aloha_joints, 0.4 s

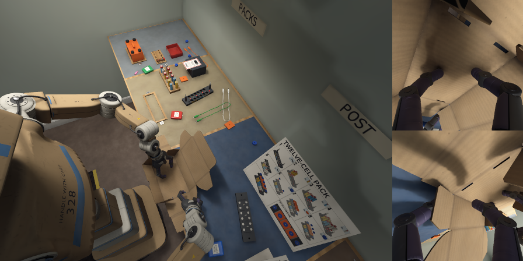R joints 50 28 -55 69 -62 -7 -26, 466 -132 891, 16 59 -79, -72 61 32, 47, tips 0 -32 146, 0 31 147. L joints 64 9 -85 74 -62 -25 -3, 418 33 869, 17 -27 -95, 83 56 -1, 45, tips 0 30 145, 0 -31 147. Torso joints 602. Base. Camera 382 -319 1869, 24 44 -86, 90 -43 3
[1.110, 0.161, -1.476, 1.293, -1.089, -0.442, -0.049, 0.36, 0.000, 0.030, 0.145, 0.000, -0.031, 0.147, 0.865, 0.495, -0.959, 1.200, -1.080, -0.117, -0.449, 0.37, 0.000, -0.032, 0.146, 0.000, 0.031, 0.147, 0.602, 0.000, 0.000, 0.000]

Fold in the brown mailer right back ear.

[1.100, 0.157, -1.492, 1.285, -1.077, -0.457, -0.061, 0.40, 0.000, 0.032, 0.147, 0.000, -0.035, 0.148, 0.826, 0.464, -0.914, 1.373, -1.160, -0.209, -0.176, 0.37, 0.000, -0.031, 0.146, 0.000, 0.031, 0.147, 0.602, 0.000, 0.000, 0.000]
